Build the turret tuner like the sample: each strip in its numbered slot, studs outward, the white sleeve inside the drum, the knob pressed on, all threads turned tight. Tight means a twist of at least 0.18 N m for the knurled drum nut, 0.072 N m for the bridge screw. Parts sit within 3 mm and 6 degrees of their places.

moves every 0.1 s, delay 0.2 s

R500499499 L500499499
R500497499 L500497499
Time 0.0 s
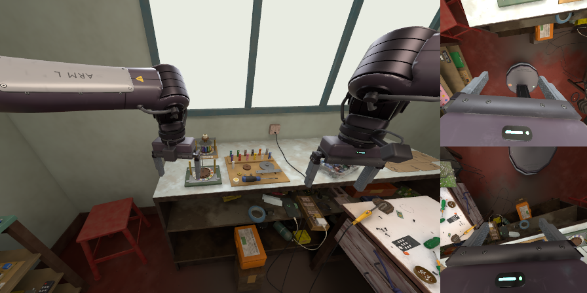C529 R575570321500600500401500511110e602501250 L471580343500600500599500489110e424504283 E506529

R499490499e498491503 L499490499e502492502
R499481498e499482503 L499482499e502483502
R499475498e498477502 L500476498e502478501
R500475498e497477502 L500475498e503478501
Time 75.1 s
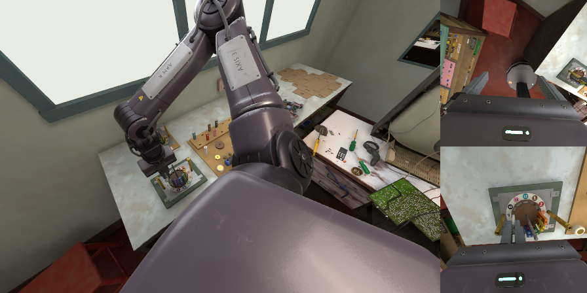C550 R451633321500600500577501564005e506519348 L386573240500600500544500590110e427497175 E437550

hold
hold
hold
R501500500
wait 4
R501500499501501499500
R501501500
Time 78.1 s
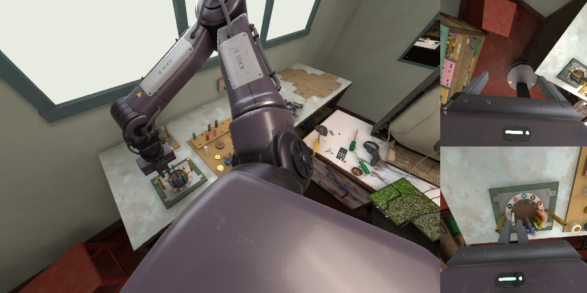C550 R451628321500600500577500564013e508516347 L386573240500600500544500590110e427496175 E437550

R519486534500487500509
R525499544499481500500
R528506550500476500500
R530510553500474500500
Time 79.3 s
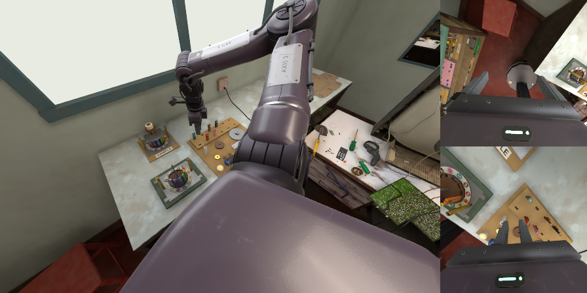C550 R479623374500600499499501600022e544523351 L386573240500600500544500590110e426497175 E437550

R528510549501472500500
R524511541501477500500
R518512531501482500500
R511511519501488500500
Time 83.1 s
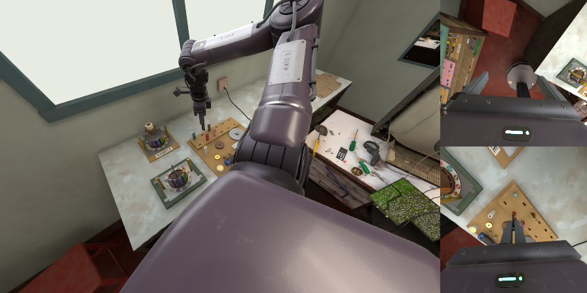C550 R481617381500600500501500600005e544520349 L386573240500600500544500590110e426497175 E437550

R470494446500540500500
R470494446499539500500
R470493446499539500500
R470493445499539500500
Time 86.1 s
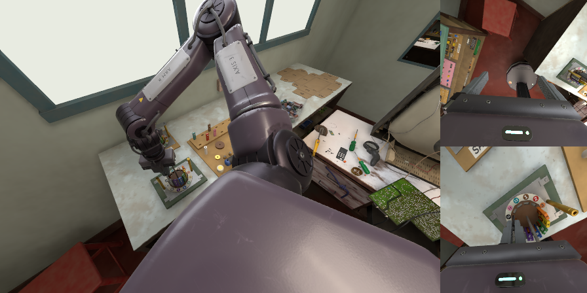C550 R450636325501600501599499517005e505522350 L386573240500600500544500590110e427497176 E437550

R501499500500500500510
R501499500500500500508
hold
hold
hold
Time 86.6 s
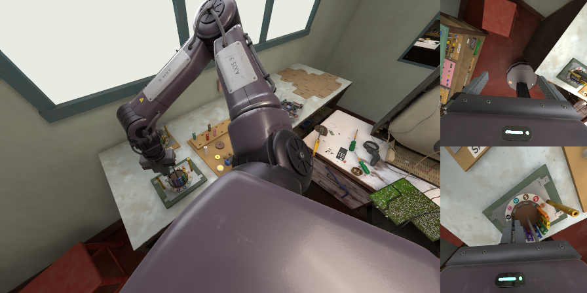C550 R450636325501600500599499517005e505522350 L386573240500600500544500590110e427497176 E437550

R500496499
R501491499
R501479498
R501467499
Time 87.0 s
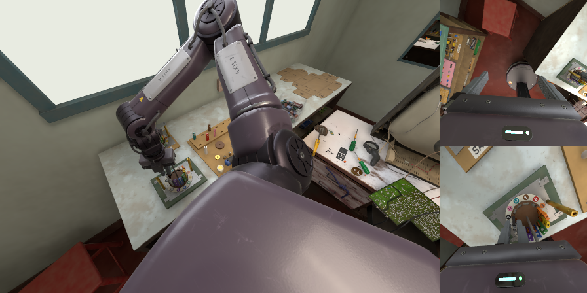C550 R450636326501600500599499517013e505522350 L386573240500600500544500590110e427497175 E437550

R503460502500501500500
R506458506500503500509
R512469516500507500500
R518484528500511500500e530507507
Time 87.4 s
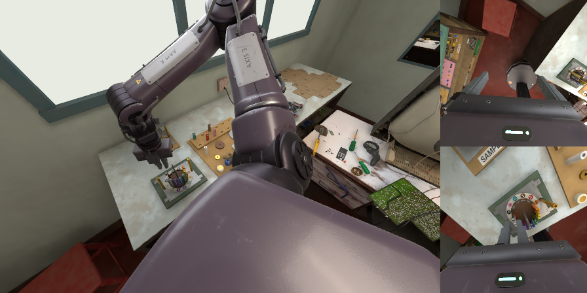C550 R450621327500600500599500516013e511517349 L386573240500600500544500590110e427497176 E437550

R525500538499517500500
R530511545500522500500
R532515547500524500500
R533516547500525500500e532520505
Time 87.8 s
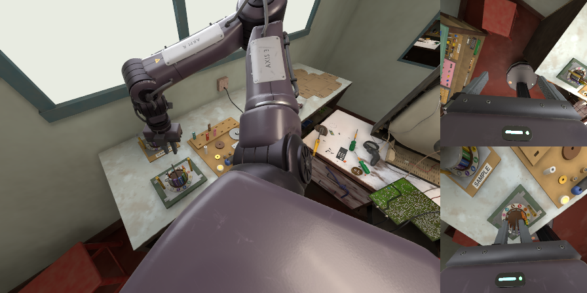C550 R459616340500600499600500495022e526518351 L386573241500600500544500590110e427496176 E437550

R533516547501526500500e526513501
R532515548501527500500e521510499
R531515547501527499500e518514500
R531516546501525499500e512508499
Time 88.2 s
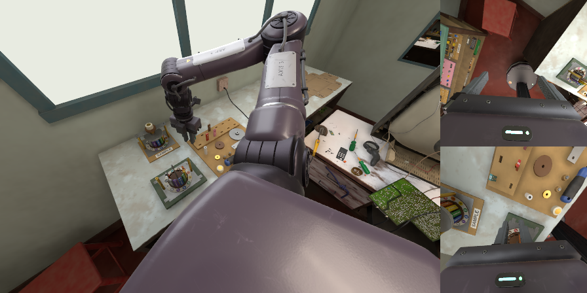C550 R471623358499600499593500462022e541528354 L386573240500600500544500590110e426497175 E437550

R528516541501522500500e507504499
R522514532501518500500
R515511519501511499500
R508507509501505499500
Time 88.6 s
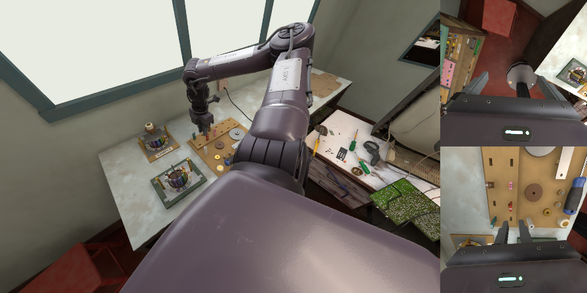C550 R484631380499600499570500429022e548533353 L386573240500600500544500590110e426497175 E437550

R503503503501502500500
hold
hold
hold
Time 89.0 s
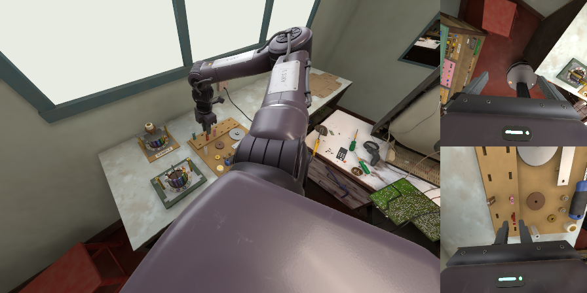C550 R487634385500600500564500423022e548535354 L386573240500600500544500590110e426497175 E437550

hold
hold
R501498497
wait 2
R502501499
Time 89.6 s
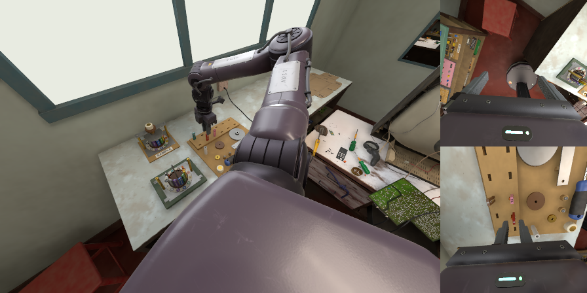C550 R487634384500600500564500423022e548535354 L386573240500600500544500590110e426497175 E437550

R502504499
R502508499
R503510499
R503509499
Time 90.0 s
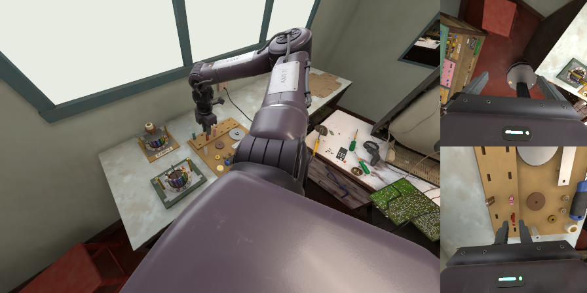C550 R487636384500600500564500423022e548536354 L386573240500600500544500590110e426497175 E437550

R502505499501500500500
R501502499
R501500498500500500478
hold
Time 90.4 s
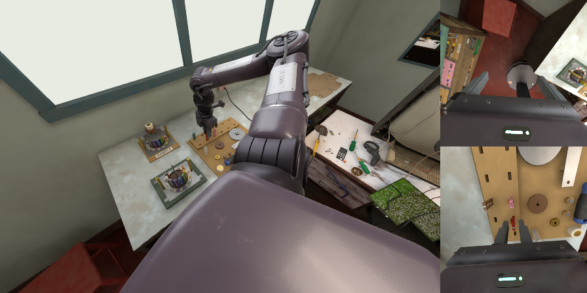C550 R488640385500600500564500423022e548537354 L386573240500600500544500590110e426497175 E437550

hold
hold
hold
hold
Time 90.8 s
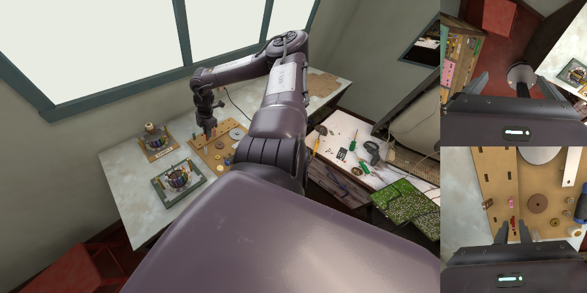C550 R488640385500600500564500423021e547537354 L386573240500600500544500590110e426497175 E437550

hold
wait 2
R501496499
R501493498
R501484497500498500500
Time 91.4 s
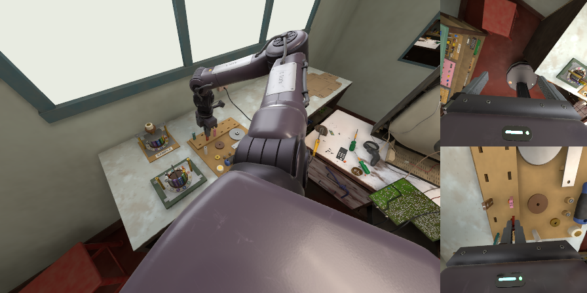C550 R488640385500600500564500423005e547537354 L386573240500600500544500590110e426497175 E437550

R499476494500494500500
R495472486500485500500
R491472478501476500500
R486477469500466500500
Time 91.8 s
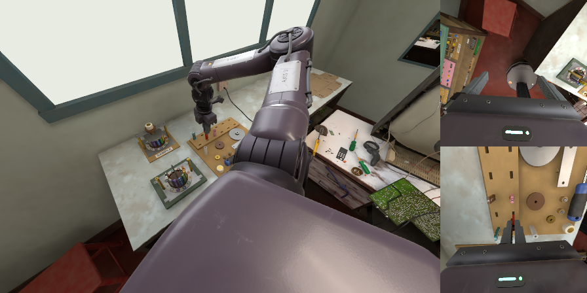C550 R487632383500600500570500428005e549535353 L386573240500600500544500590110e426497175 E437550

R483482464500459500500
R481486462500455500500
R480486461500454500500
R480486461499454500500
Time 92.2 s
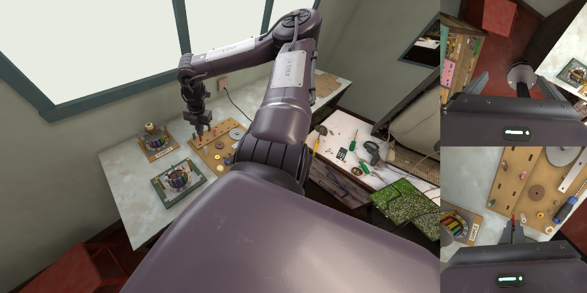C550 R481624372500600501594500467005e547527352 L386573240500600500544500590110e426497175 E437550

R481486461499455500500
R480486461500455500500
R480486461500455501500
R481489463499457500500
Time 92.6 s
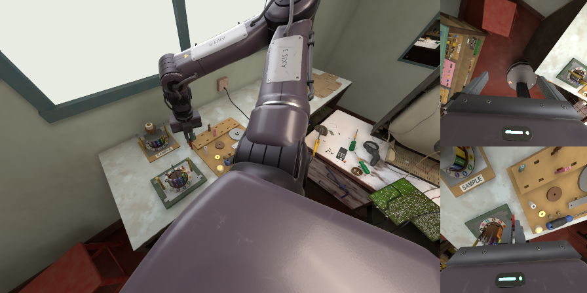C550 R471618353500600500590499543005e540518349 L386573240500600500544500590110e426497175 E437550

R483494466499460500500
R487505473499469501500
R491517482500479501500
R496528491500489501500
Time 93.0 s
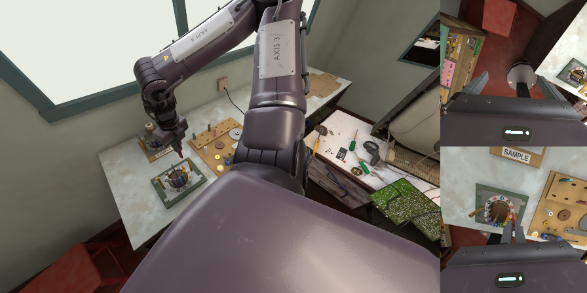C550 R464614340501600500552500585005e530509346 L386573241500600500544500590110e426497176 E437550

R499533497
R501530500
R501522500
R501513499
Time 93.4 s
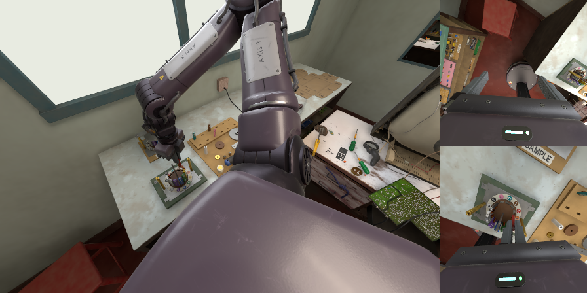C550 R461627335500600499534500594005e521511347 L386573241500600500544500590110e427497176 E437550

R501506499
hold
hold
hold
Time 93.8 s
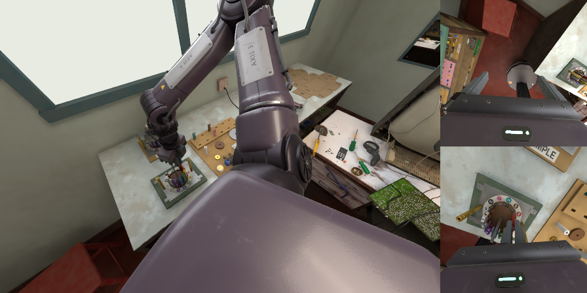C550 R461633335500600500534500594005e518514348 L386573240500600500544500590110e427497176 E437550

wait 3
R501500500
hold
hold
R500499499
hold
hold
R501501498501500499500
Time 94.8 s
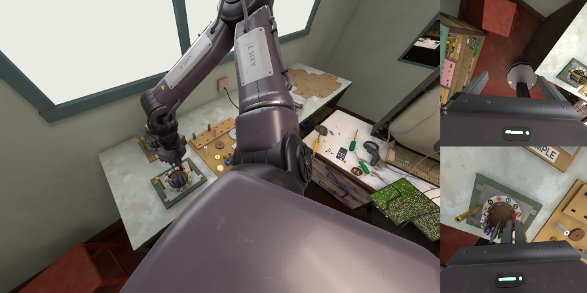C550 R461633335500600500534500594005e518514348 L386573240500600500544500590110e427497176 E437550

R501503498
R500503499
R500503500
R501504499
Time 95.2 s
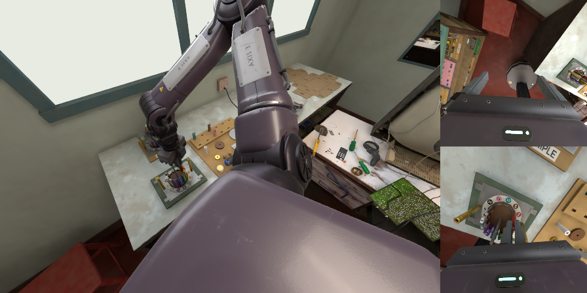C550 R461634335501600500535499594005e516514348 L386573240500600500544500590110e427497176 E437550

R501505499
R501504499
hold
R501500499
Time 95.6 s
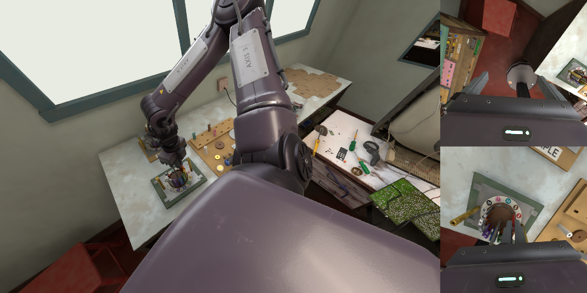C550 R461636335501600500535499594005e515515348 L386573240500600500544500590110e427497176 E437550

hold
hold
R500499499500500500510
R500499499500500500508
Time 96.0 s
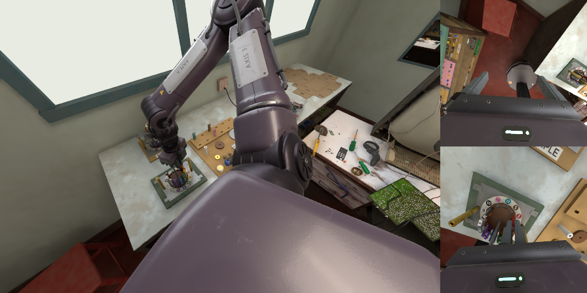C550 R461636335501600500534499594005e514515349 L386573240500600500544500590110e427497176 E437550

R501499499
hold
hold
hold
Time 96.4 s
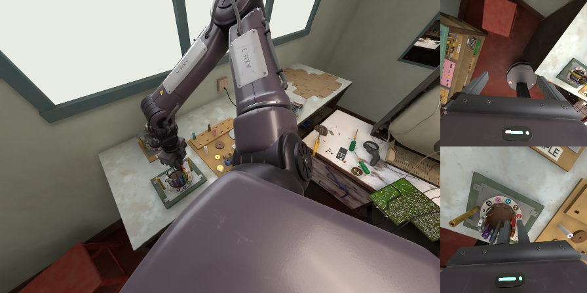C550 R461636335501600500534500594015e514515349 L386573240500600500544500590110e427497176 E437550

R501496499
R501491499
R501481499
R501467500
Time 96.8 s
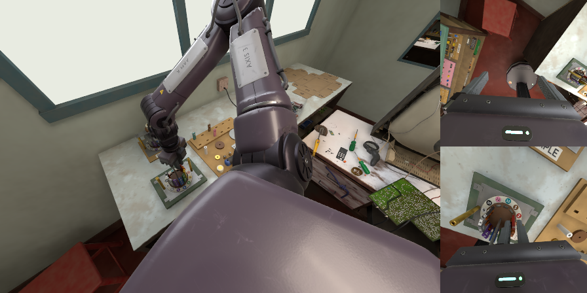C550 R461635335501600500534500594013e515515349 L386573240500600500544500590110e427497175 E437550

R504461504500498500500
R510464512500494500500
R517476525500489500509
R524493537499483500500
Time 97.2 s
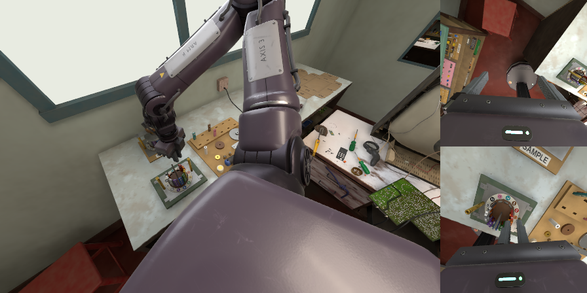C550 R462622337500600500532500595013e522510346 L386573240500600500544500590110e427497176 E437550

R529506546499478500500
R532512550500474500500
R534514551501471500500
R534515551501471500500
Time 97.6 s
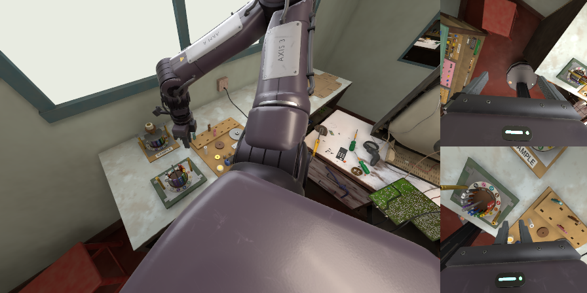C550 R472620354500600499505501600022e536510346 L386573241500600500544500590110e426497176 E437550

R534514551501471500500
R534514550501471500500
R531515545501473500500
R525515537501478500500
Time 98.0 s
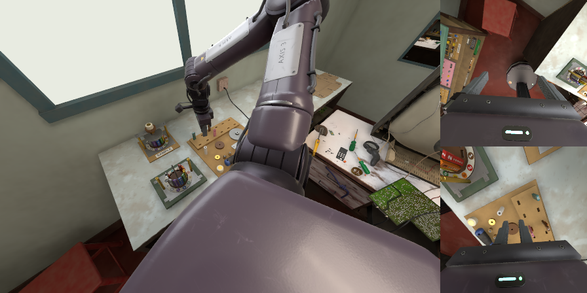C550 R487627377500600499462501593022e540511346 L386573240500600500544500590110e426497175 E437550

R517513525500485500500
R510509513500492500500
R504505504501496500500
hold
